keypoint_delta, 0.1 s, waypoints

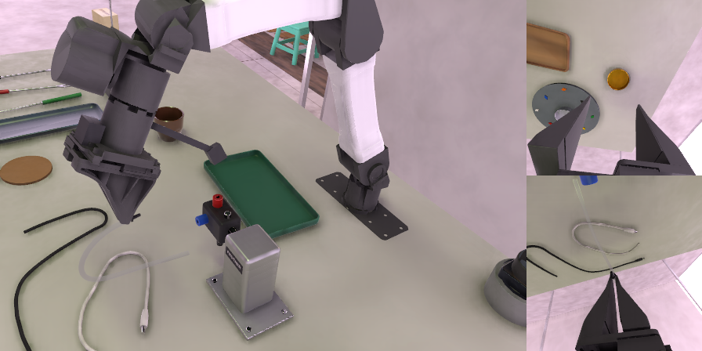R -141 416 459, -31 87 -38, 58 -14 -80, 5. L 286 435 8, 0 100 -2, 58 -2 -81, 75. Camera 553, 6 59 81, 100 -10 0

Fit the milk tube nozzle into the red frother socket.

R502497504499495488493496497 L500500500
